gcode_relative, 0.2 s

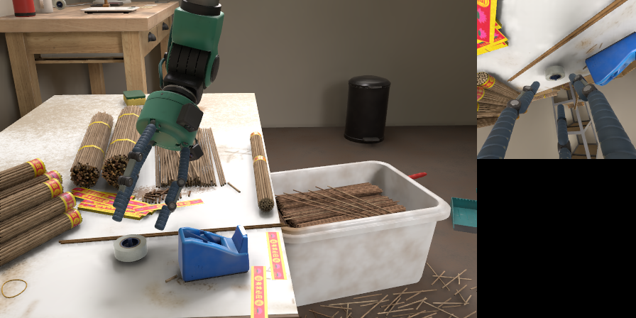R 687 -161 68, 28 71 -65, -93 3 -38, 74. Camera 532 471 409, -1 -93 -37, -100 2 -1

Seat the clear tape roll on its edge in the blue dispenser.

G91 G1 X1.9 Y7.6 Z-15.5 A0.0 B-0.2 C0.0 S74.2
